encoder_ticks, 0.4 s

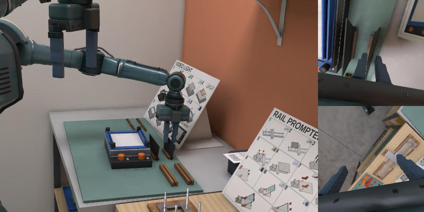R joints 143 59 -103 109 -53 112 -100, 333 -269 444, 0 0 -100, 43 90 0, 110. L joints 76 34 -84 46 85 -84 -66, 592 339 71, -6 -1 -100, 98 21 -6, 19. Torso joints 437. Base. Camera 431 -1147 620, 8 96 -28, 100 -7 4
3674,2717,880,3291,1447,3317,909,110,2915,2432,1089,2572,3010,1093,1301,19,437,0,0,2048

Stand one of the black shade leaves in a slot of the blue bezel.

3674,2717,879,3291,1447,3317,909,110,2903,2425,1090,2558,3006,1107,1295,19,437,0,0,2048
